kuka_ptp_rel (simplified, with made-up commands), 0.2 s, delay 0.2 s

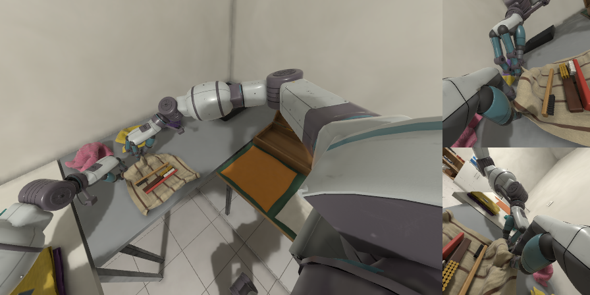R joints 99 51 -91 94 139 -35 -83, 736 -87 898, 19 41 -89, 3 91 42, 0, tips 21 47 154, 30 63 155, 6 60 154. L joints 73 40 -63 102 62 -38 -4, 739 0 838, 19 -26 -95, -53 78 -32, 0, tips 20 -51 153, 32 -62 155, 6 -59 153. Torso joints 452. Base. Head -45 48. Camera 186 -56 1407, 47 -47 -74, -71 -71 0

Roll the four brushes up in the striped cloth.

R: PTP_REL {A1 -0.58, A2 0.10, A3 0.53, A4 -0.03, A5 0.27, A6 0.10, A7 -0.77}
L: PTP_REL {A1 0.75, A2 0.33, A3 -0.10, A4 -0.71, A5 4.35, A6 0.66, A7 -4.35}
